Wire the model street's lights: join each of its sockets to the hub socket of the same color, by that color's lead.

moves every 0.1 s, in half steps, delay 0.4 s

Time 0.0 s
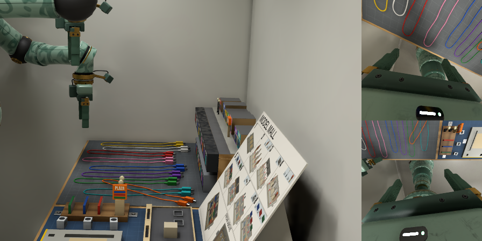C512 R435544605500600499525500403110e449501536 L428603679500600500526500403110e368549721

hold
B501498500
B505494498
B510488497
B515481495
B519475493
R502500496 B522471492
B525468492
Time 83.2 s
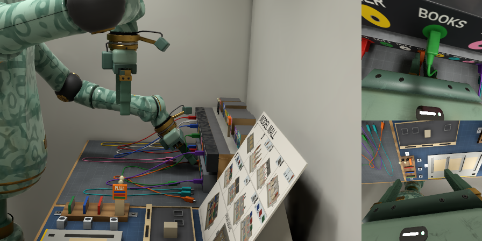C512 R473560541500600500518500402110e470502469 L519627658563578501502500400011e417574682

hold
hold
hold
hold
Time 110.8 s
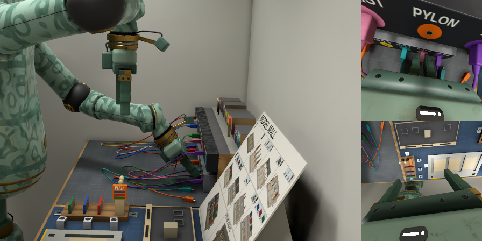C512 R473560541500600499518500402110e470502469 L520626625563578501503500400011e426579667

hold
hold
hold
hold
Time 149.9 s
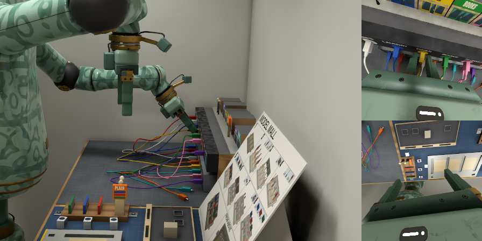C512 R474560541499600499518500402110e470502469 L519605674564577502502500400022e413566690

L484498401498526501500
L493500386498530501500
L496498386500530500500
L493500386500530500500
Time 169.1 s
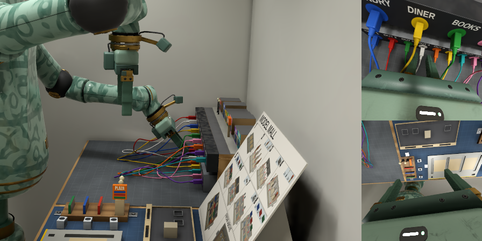C512 R474560541500600499518500402110e470502469 L514622669564577502503500400022e408572687

L507510500
hold
hold
L499498498500500500478
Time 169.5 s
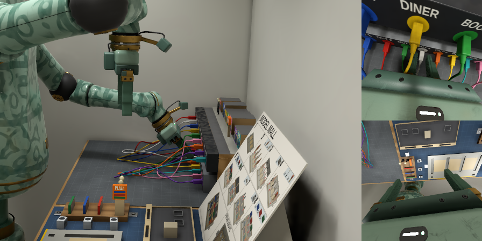C512 R474560541500600499518500402110e470502469 L517626669564576502502500400022e411574684

hold
hold
hold
hold
hold
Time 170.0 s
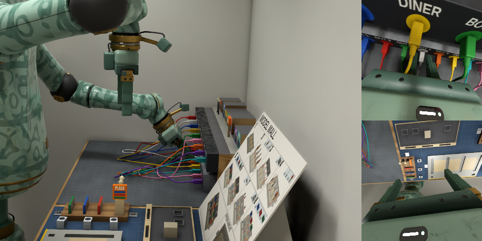C512 R474560541499600499518500402110e470502469 L517627669564576502503500400011e412574684

L507500500
L514500501
L522500501
L526500501
L526500501
hold
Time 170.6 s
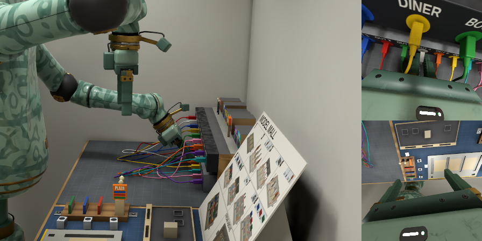C512 R473560541500600500518500402110e470502469 L517627669564577502503500400011e412574683

hold
hold
L509500499
L499500498499500498511
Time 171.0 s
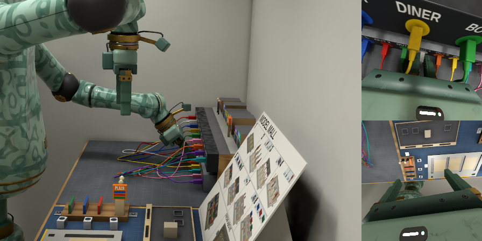C512 R473560541500600499518500402110e470502469 L518627669563577502502500400011e414574683

L497500499499500498500
L497500499
hold
hold
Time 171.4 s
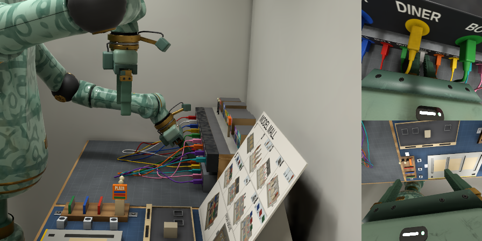C512 R474560541500600499518500402110e470502469 L518627669564577502503500400011e414574683

hold
hold
hold
hold
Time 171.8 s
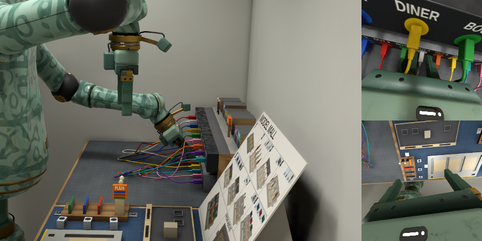C512 R474560541500600499518500402110e470502469 L518627669564577501503500400022e413574683

hold
L484486500
L467470499
L446452499
L433438497
L427428499e444456551
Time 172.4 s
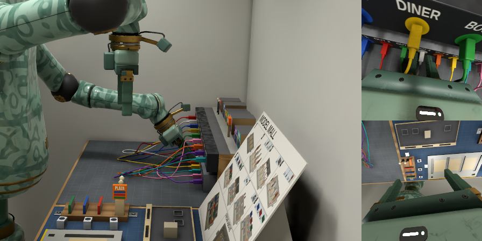C512 R474560541499600499518500402110e470502469 L518627669564577501503500400022e413574683

L425426495e445448553
L422426490
L424430484
L430438479
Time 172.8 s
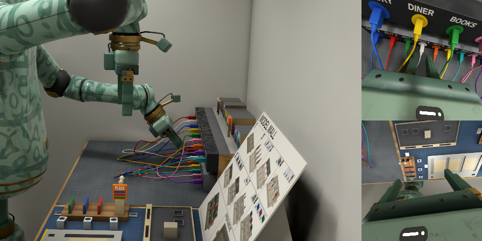C512 R474560541499600499518500402110e470502469 L508618669564577502503500400022e404571690

L440452477
L457466479
L473480486
L487492494
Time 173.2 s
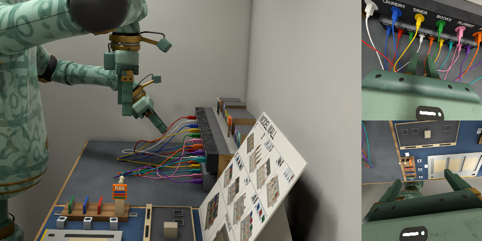C512 R474560541499600499518500402110e470502469 L493602667564576502503500400022e393560700

hold
L500498500
hold
hold
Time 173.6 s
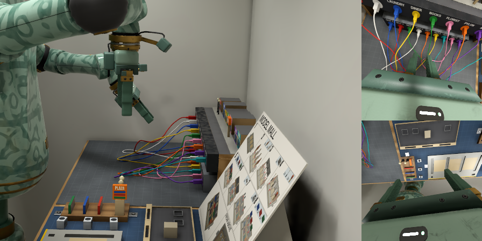C512 R474560541499600499518500402110e470502469 L483595663564577502503500400022e388553703

hold
hold
hold
hold
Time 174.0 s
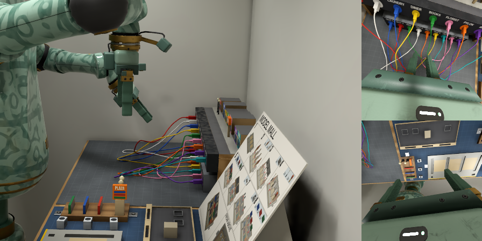C512 R474560541499600499518500402110e470502469 L483595663564577502503500400022e388553704

hold
hold
hold
hold
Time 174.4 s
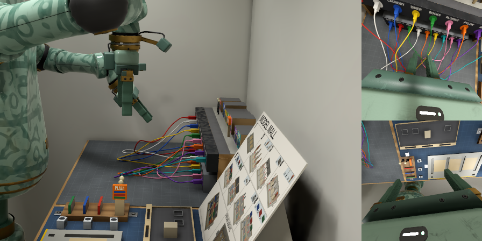C512 R474560541499600499518500402110e470502469 L483595663564577502503500400022e388553704

done
